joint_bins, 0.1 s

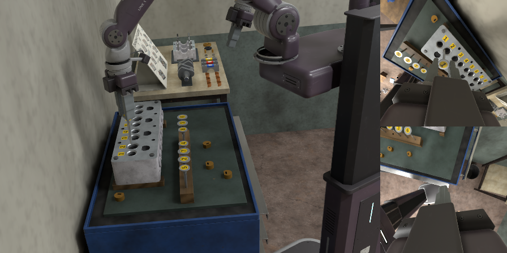R joints -43 22 16 104 39 26 -79, 343 161 272, 2 40 -92, 100 -4 0, 0. L joints 80 42 2 90 -1 45 18, 142 645 231, -1 0 -100, 99 12 -1, 27. Torso joints 955. Base. Camera -854 950 736, 78 -39 -48, -48 -87 -8

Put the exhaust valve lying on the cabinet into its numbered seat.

128 128 128 128 128 128 128 0 130 130 128 126 129 128 135 0 128 128 128 128
